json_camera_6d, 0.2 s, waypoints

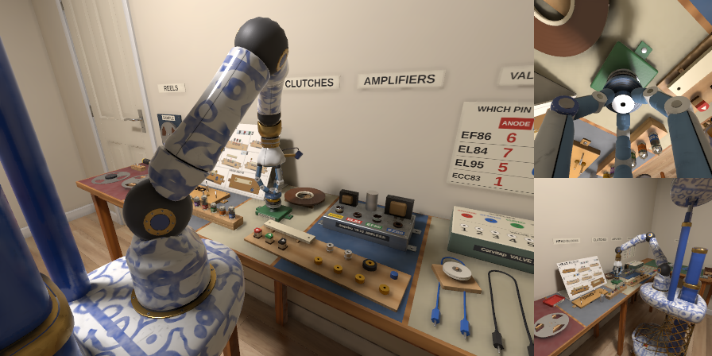R 19 37 876, 5 93 36, -50 33 -80, 23, tips 0 -20 147, 18 10 147, -16 10 146. Base. Camera 1220, -4 -93 -35
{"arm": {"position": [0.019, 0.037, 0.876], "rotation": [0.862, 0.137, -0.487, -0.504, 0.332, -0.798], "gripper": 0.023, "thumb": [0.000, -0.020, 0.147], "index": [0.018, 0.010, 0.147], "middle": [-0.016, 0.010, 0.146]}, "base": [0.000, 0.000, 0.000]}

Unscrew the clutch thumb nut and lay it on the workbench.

{"arm": {"position": [0.019, 0.035, 0.876], "rotation": [0.863, 0.137, -0.485, -0.502, 0.332, -0.799], "gripper": 0.032, "thumb": [0.000, -0.024, 0.147], "index": [0.020, 0.011, 0.146], "middle": [-0.020, 0.011, 0.146]}, "base": [0.000, 0.000, -0.001]}
